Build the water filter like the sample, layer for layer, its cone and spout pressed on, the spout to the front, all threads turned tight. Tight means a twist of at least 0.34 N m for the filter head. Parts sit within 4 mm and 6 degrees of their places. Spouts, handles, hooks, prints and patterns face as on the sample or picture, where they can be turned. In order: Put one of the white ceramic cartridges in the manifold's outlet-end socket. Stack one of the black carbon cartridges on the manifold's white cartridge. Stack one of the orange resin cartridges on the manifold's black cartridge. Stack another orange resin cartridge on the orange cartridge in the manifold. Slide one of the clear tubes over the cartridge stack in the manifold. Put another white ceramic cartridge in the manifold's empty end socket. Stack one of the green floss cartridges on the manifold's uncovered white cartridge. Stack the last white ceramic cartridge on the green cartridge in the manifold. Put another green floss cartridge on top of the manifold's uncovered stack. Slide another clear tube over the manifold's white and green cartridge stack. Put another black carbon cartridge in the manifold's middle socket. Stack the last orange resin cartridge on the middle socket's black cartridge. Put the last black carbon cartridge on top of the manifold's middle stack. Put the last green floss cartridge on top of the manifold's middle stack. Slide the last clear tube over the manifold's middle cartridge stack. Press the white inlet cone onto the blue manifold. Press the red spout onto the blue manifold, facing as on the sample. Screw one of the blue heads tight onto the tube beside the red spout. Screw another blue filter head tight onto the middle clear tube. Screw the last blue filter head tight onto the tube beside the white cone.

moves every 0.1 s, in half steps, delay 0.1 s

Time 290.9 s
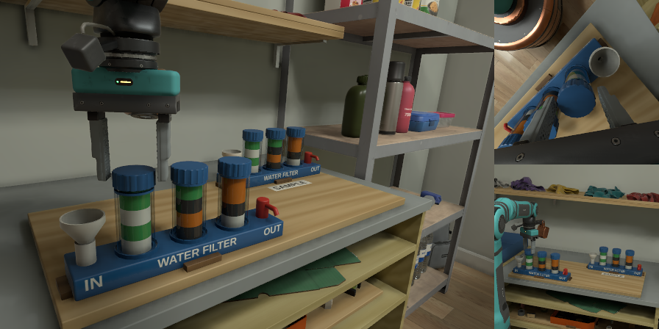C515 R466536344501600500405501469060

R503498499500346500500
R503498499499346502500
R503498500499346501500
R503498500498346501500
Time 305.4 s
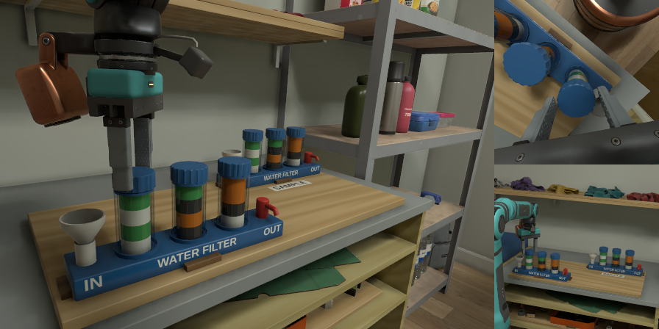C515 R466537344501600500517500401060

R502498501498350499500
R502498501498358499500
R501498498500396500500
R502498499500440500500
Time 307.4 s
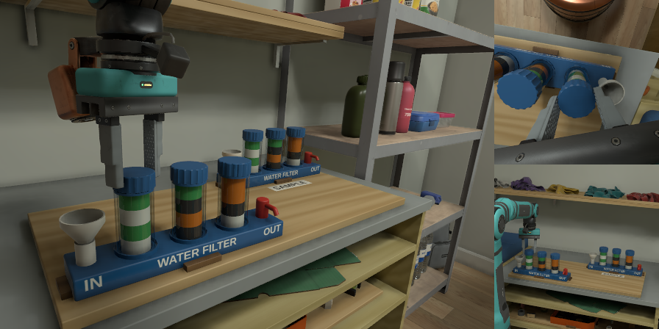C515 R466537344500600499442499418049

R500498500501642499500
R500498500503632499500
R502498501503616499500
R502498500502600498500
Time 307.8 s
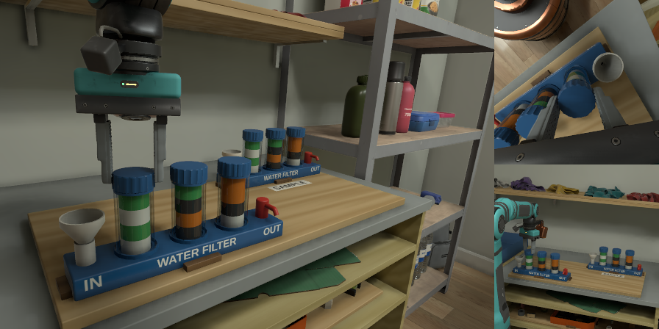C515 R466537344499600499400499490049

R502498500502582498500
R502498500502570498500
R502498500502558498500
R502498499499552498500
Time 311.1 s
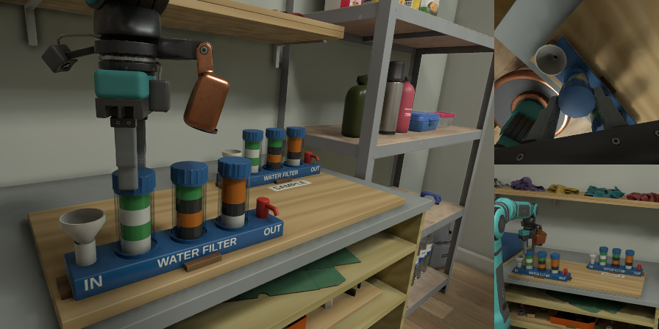C515 R466537345500600500486500599049

hold
hold
hold
R500490498
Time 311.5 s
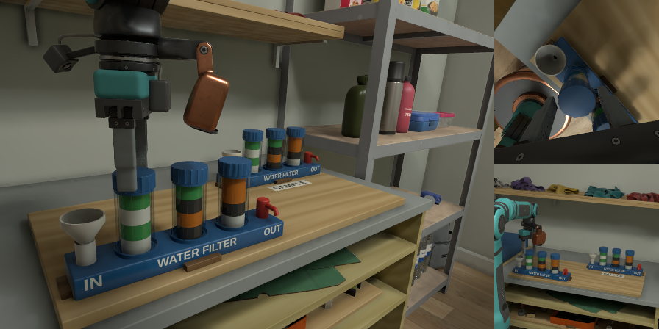C515 R466537345500600500488500599060

R500478498
R502454498
R502428498
R502412498
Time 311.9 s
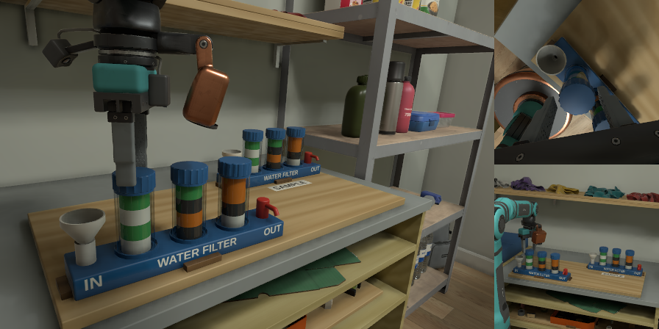C515 R466533345500600500489500599060

R502412498
R502432498
R502458498
hold
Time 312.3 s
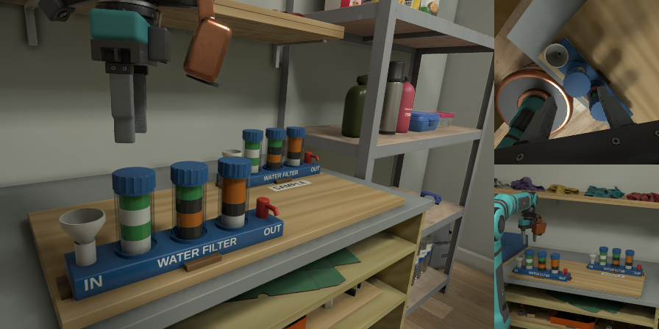C515 R466521345500600500489500599060

R502492498
hold
hold
hold
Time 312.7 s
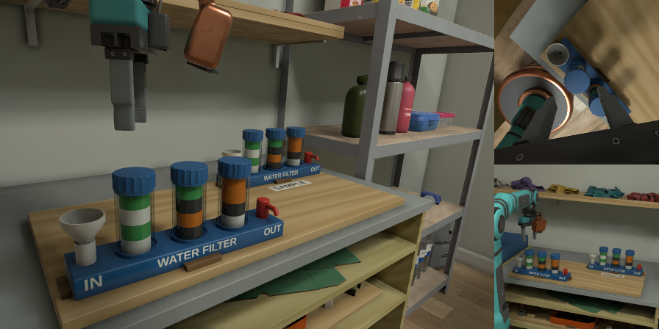C515 R466520344500600500489500599060

hold
hold
hold
hold
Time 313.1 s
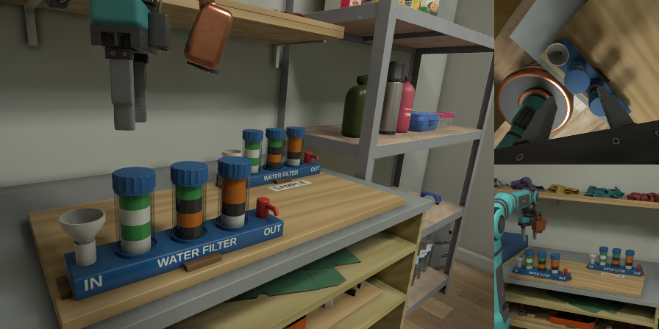C515 R466520344500600500489500599060

hold
hold
hold
hold
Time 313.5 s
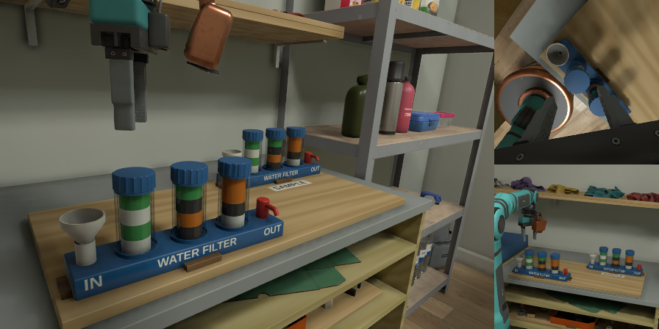C515 R466520344500600500489500599060

done
